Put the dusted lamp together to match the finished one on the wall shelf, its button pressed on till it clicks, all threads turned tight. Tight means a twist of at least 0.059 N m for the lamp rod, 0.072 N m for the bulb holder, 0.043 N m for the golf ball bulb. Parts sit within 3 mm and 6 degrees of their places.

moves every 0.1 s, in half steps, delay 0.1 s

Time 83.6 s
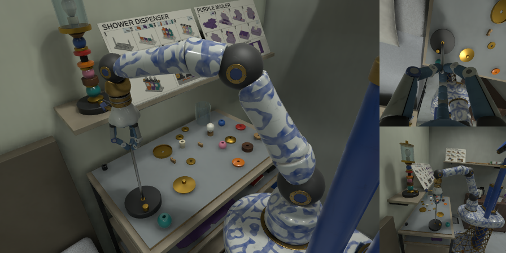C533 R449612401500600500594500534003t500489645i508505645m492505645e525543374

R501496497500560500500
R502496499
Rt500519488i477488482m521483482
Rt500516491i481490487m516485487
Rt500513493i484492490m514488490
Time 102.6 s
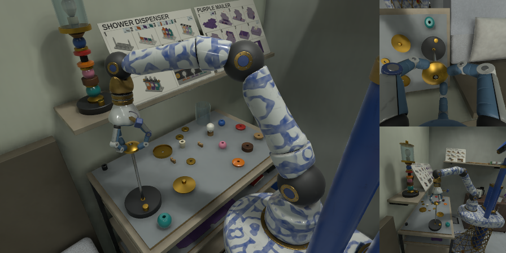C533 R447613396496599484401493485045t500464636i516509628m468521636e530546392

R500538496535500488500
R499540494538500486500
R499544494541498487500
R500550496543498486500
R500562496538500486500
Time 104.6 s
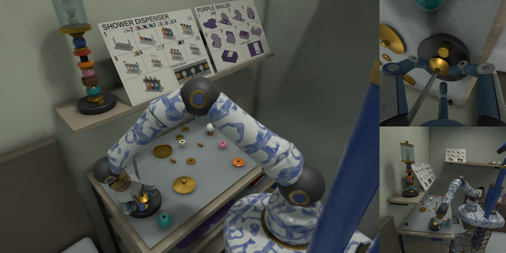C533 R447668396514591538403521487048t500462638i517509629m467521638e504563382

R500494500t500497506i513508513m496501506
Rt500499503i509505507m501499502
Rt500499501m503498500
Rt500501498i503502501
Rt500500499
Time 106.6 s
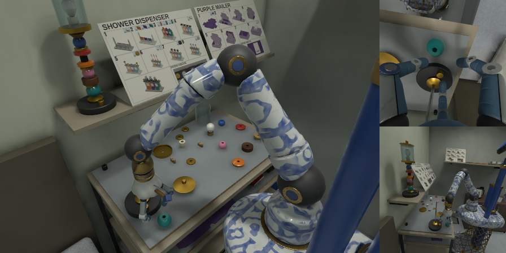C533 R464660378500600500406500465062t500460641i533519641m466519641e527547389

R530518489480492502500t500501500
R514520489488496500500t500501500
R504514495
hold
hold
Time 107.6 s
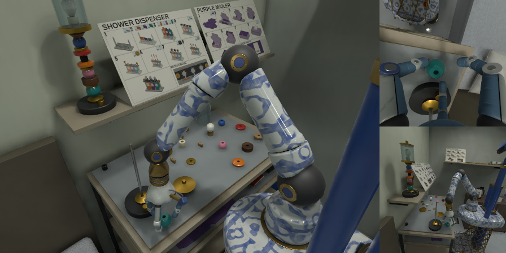C533 R471669373498598483409492460063t500460641i534520641m466519642e529550398

R501526497
R500514500
hold
hold
Rt500502498i498499497m502499497
Rt500506494i496498494m507496491
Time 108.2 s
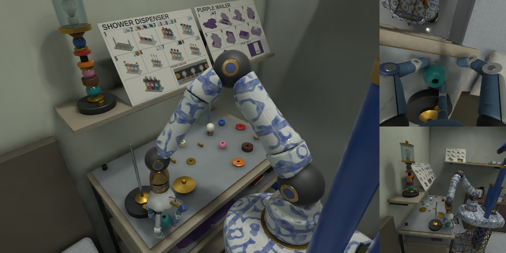C533 R471675373498599483409492460063t500460641i534520641m466519641e525553399

Ri496498494m504498494
Ri496498494m499501501
Rt500499503i496498496
Rt500498504i499499500m503497498
Rt500502502i497498500m508495495
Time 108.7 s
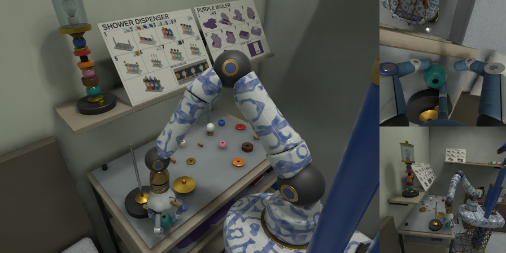C533 R471675373498599483409492460054t500464638i527516633m468519638e525553399

Rt500507498i494496498m511493493
Rt500508497i493496497
Rt500509496i494496496m507494495
Rt500509494m506492495
hold
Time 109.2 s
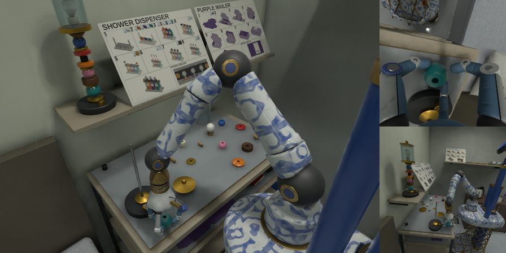C533 R471675373498599483409492460044t500465638i520511630m475518634e525553399

Ri499500500
hold
hold
R501484502
R498466504
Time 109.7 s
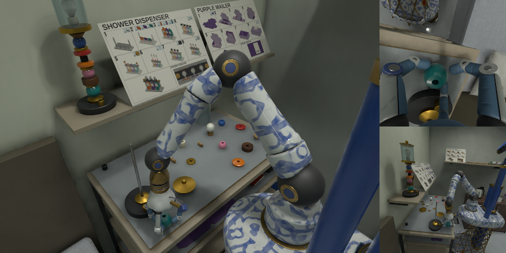C533 R471674373498599483409492460043t500465636i519511630m474518633e525553399

R488444507503502501500t500507498m506490496
R479422512504506500500
R473402514503508498500
R469390519503508498500
R466386518503508498500
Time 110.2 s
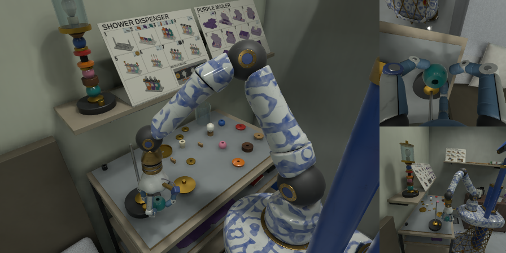C533 R466654376498599486407493464043t500465636i519511630m474518633e533546394

R466384518503510498500
R466384518503510498500m505490496e511488484
R466386521503510498500e502494492
R464388526503510498500e492500495
R463390532503510498500e481508500
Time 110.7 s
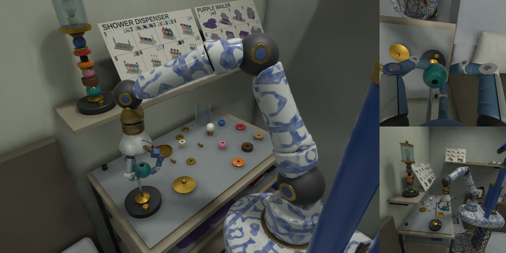C533 R457622382498599489404495473043t500465637i519511630m473517633e537541388

R461402547503512498500
R460418562502514499500
R464448571501512497500
R469478568501508497500
R481504549500506500500
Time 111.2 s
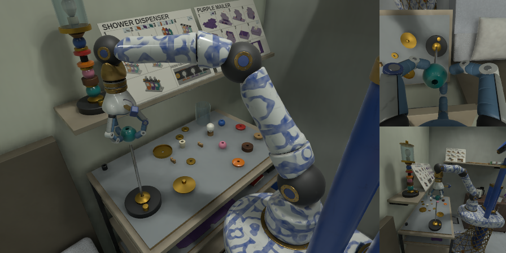C533 R447600397499600491402497483044t500465637i519511630m473517634e529547391

R492516526
R499512510
hold
R498500501
hold
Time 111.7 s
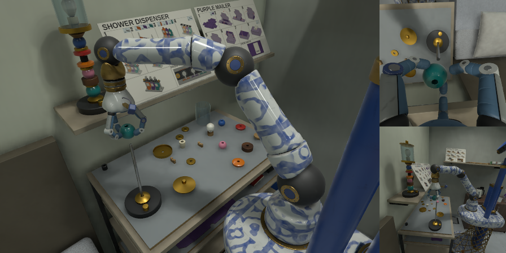C533 R445603402499600491401497485044t500465637i519511630m473517634e526550394

R501498497
R504500488
R510502478
R510506478498500501500
R507512481
R505516490
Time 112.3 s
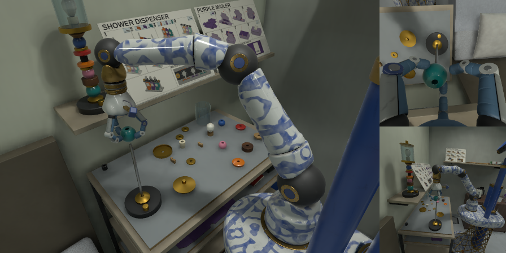C533 R446604398498600490401497485044t500465637i519511630m473517634e528548393

R502516496
R500518500
R501520502502500499500
R500526500510500497500
R499534498519500493500
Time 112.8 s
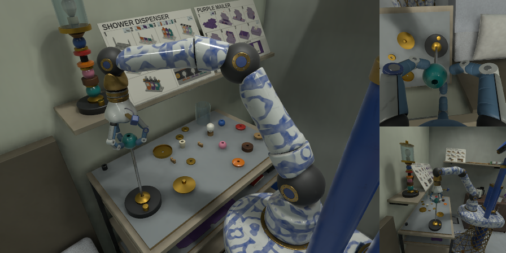C533 R447609397498600490401497485044t500465637i519511630m473517634e529547393

R498542497527498491500
R501544497533498489500
R501546497538500486500
R499552498543500486500
R499564498543498486500
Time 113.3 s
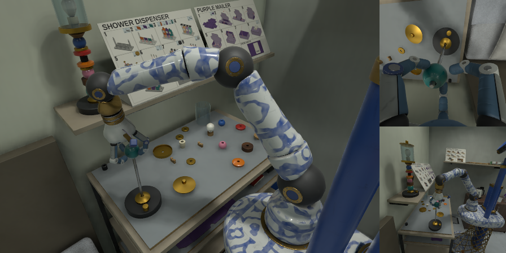C533 R447621397508598516402511485044t500465636i519511630m473518633e522549387

R501574497537498487500e455528480
R499586498522500494500e460530496
R500594500e469528507
R500596500
R500594500
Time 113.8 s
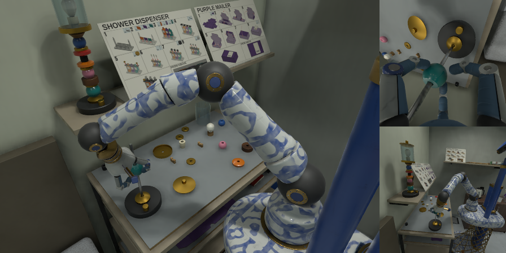C533 R447643398517590541403523489044t500465636i519511630m473517634e511556384

R500588500
R502576499
R500556500
R500536500t500506497m505494497
R500516500t500502500m502497499
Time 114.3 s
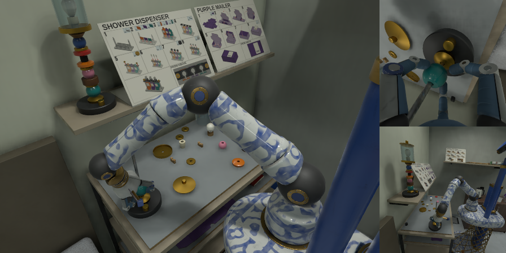C533 R447665398517590541403523489044t500465636i519511630m473517634e504564386

Rt500499501m500500501
Rt500498502i501501500m499501502
Ri502501500m498501503
Rt500498502i503502500m497501503
Rt500496504i507504504m495502506
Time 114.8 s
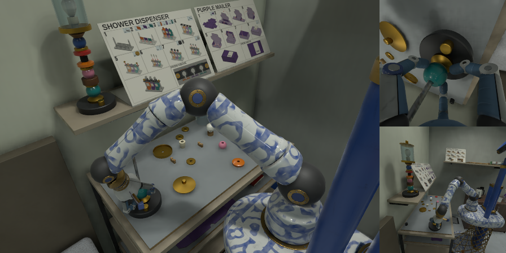C533 R447667397516590541403523489047t500463638i520512630m471519636e503565386

Rt500494507i510506511m494502508
Rt500495505i510505511m496501505
Rt500500501i509505508
hold
Rt500499500
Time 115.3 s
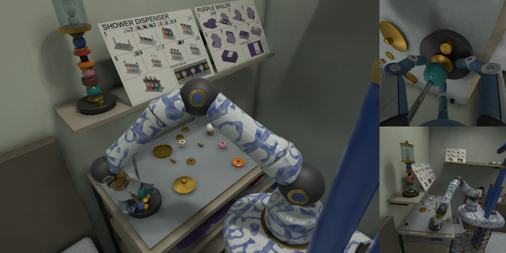C533 R447667398516590541403523489065t500457645i532519641m465521644e503565386

Rt500502498i500500499m501499499
R498492492t500507493i496498494m504497494
R493484481t500505495
R489470467t500505494i497498495m503498494
R485454455m502499496
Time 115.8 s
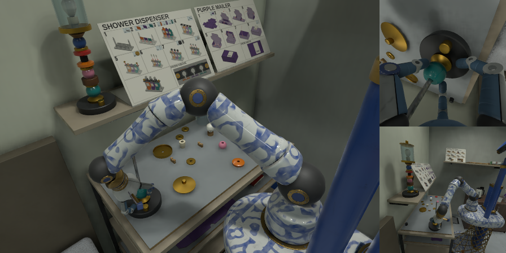C533 R446665396516590541403523489057t500463639i531518638m468518639e503565385

R494452455500498500500
R508460463498498501500t500500502i498499499m502499500
R536476474496496505500t500497503i500500499m501500500e536464502
R566490486492494507500t500500499m500500499
R592500505489494509500m499500499
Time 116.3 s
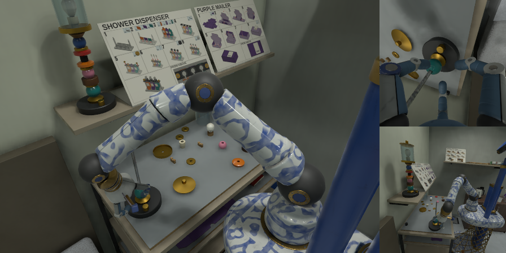C533 R448655385514591540403521486052t500465638i529517635m471517635e507558381

R605506527485494509500m499500500
R600510554479496508500
R587512578476500507500
R566514598475502506500
R550514610476504503500
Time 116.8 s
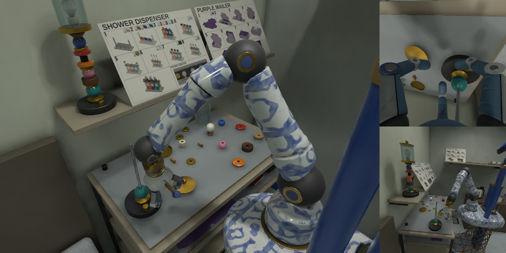C533 R473657395503596526402509480053t500466635i530517635m470517635e532543385

R537514615476504503500e546516575
R530514620477504505500e542528585
R530516620479504504500e540536586
R531518617480502505500
R533524613480502505500
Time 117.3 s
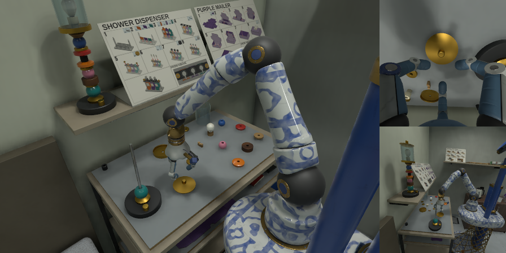C533 R484661425500600504402500482053t500466635i530517635m470517635e545548405

R536530609480502505500
R531532593484502505500
R524534574489502505500
R514532546492502502500
R505528516
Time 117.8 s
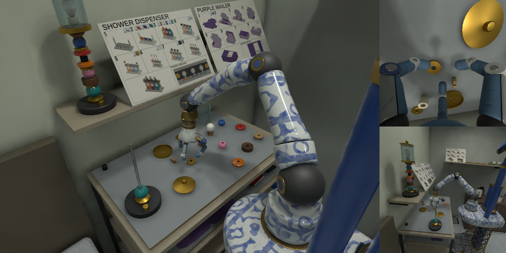C533 R492669452495599486401492485053t500466635i530517635m470517635e554564425

R498518501
hold
R499500498500500500500
hold
hold
hold
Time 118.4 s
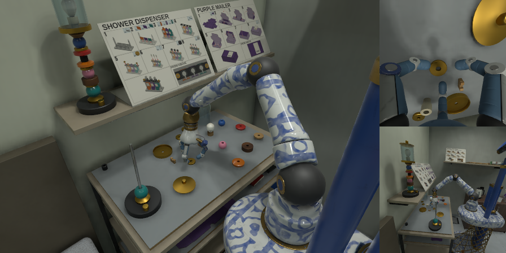C533 R492673454494599484401492485053t500466635i530517635m470517635e554567428

R499506494
R497516490
R496520493
R496518498t500502498i498499499m502499498
R499514498t500502499i496498499m503498499
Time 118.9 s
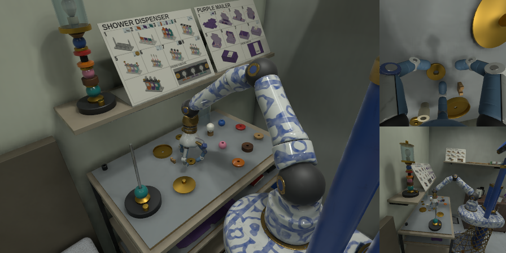C533 R492677453494599484401492485053t500466635i530517635m470517635e553568428

R500510500t500501499i498499498m502499498
Rt500501500i498499499m502499499
R500502500t500503499i496498498m504498498
Rt500504498i495497497m505497497
Rt500505497i494496496m507496496
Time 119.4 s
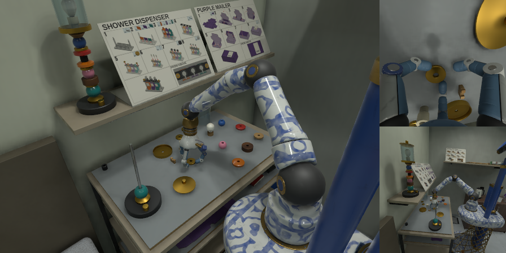C533 R492679453494599484401492485044t500469634i525515632m474515633e552569429

Rt500505497i495497497
Rt500506497m506494497
Ri498499500
hold
hold
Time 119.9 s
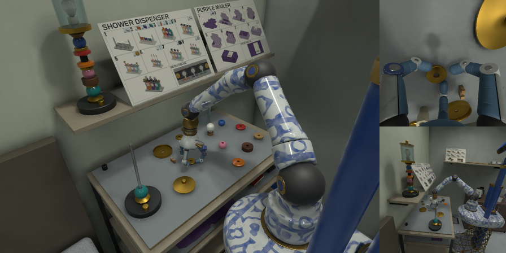C533 R492679453494599484401492485039t500469633i519511629m476517632e552569429

hold
R500484500
R496468498
R484450482
R472432465m505492497
R462416453500498500500e498460466
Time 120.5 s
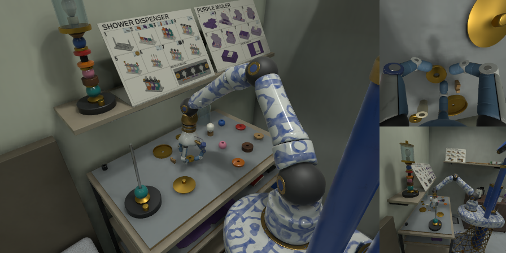C533 R490672451494599484401492485039t500469633i519511629m476517632e552566426

R456406447498498501500e496458463
R453402446e490458457
R452400445498498501500e487462456
R454400444e488466458
R455400445m505491496
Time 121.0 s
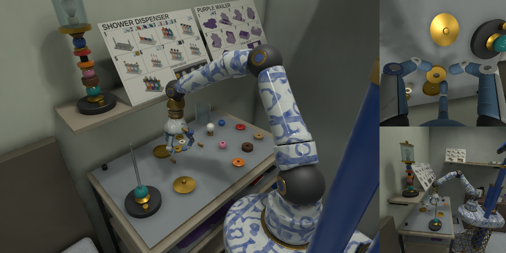C533 R478647437494599484402491484039t500469633i519511629m475516633e550554415

R453400446
R450402444497498499500
R446406442
R443412441500500500500
R437422435
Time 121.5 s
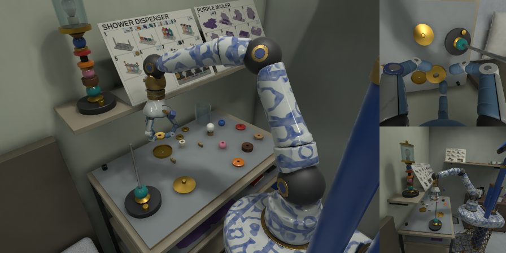C533 R465620422494598484402491483039t500469633i519511629m475516633e544547404

R432434431502502499500
R434454437
R443476445502502499500
R464498463503502501500
R483512480
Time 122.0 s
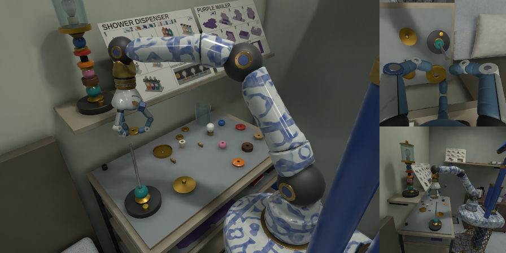C533 R447604405495599485401493484039t500469633i519511629m475516633e530549398

R496510493
hold
R500500500
hold
hold
R505500490
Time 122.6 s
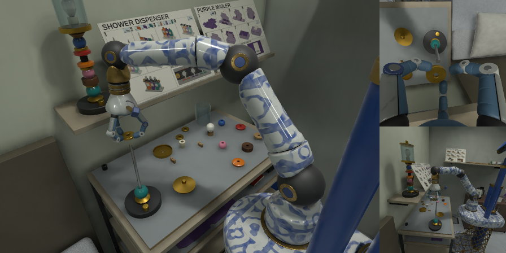C533 R445606402494599486401492485039t500469633i519511629m475516633e529550397

R508502479498500501500e513492499
R510506478e516490500
R510512482499500503500e515490498
R505514490
R501514495
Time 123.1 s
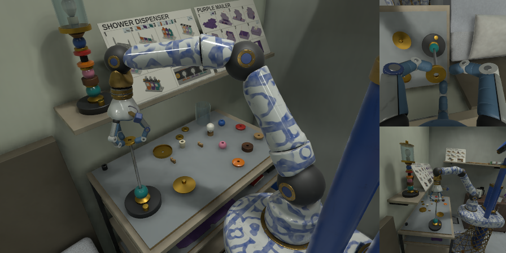C533 R447608397493599486402491485039t500469633i519511629m475516633e532548397

R500516500
R500518500502500499500
R500522500508500498500
R499528498516502495500
R499532498523502491500
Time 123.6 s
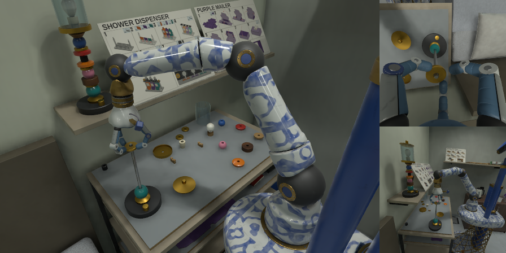C533 R447614397494599490401493485039t500469633i519511629m475516633e532548397

R501536497527500491500
R498538497534500491500
R500540496539502488500
R500546496541502487500
R499552498541502487500
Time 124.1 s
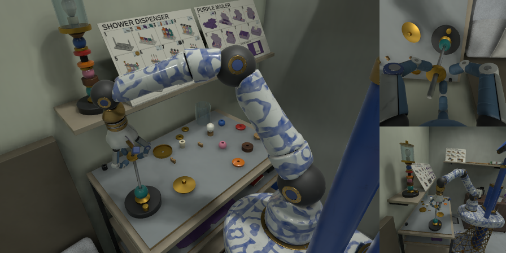C533 R447625397505598520401508486039t500469633i519511629m475516633e525548390

R499562498536502490500
R499576498528500492500
R500586500516500495500
R500588500
R500582500e473532514
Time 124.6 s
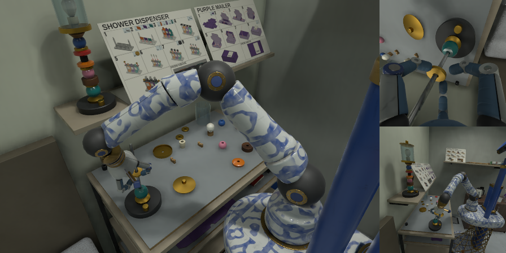C533 R447645398513589543402519490039t500469633i519511629m475516633e513554384

R500570500
R500552500
R502534499t500504499m504494497
Rt500501500m501498499
Rt500500501m499500500
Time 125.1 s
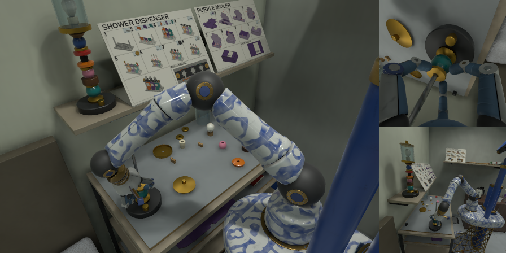C533 R447660398513589543402519490039t500469633i519511629m475515633e507561386

Rt500499501i501501500m499501500
R500498500t500498502i502501500m498501500
Rt500494506i510506508m494503506
Rt500496504i511506508
Rt500498501
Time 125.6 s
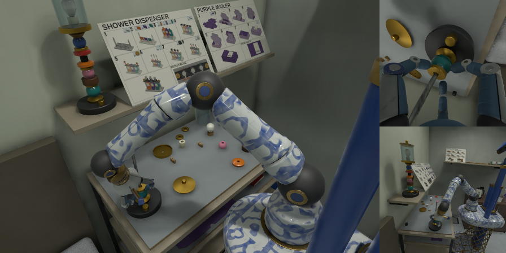C533 R447660398513589543402518490049t500464638i525514634m471518636e507561386

Rt500499500i505503503
R499498498m499500501
R495490489t500496506i506504507m495502506
R492480475t500496505i505503506
R486462462
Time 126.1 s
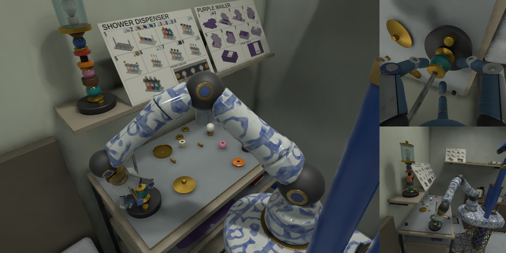C533 R446659396513589543402519490063t500461642i534520642m465520642e507561386

R484448454
R500454458500498500500
R524470467498494501500t500499501
R559490481495492503500
R588504498490492503500
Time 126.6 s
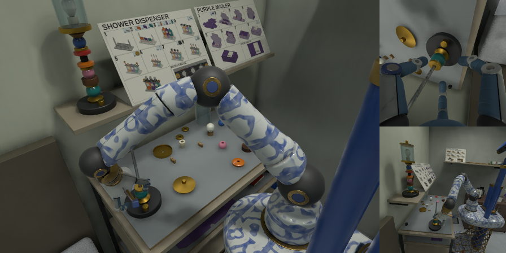C533 R448649385510590542402517487067t500459644i536521644m463521644e510556380

R607510522489492505500e588442517
R614514541486494504500
R612516561485496502500
R604516575485498502500
R597514584484502500500
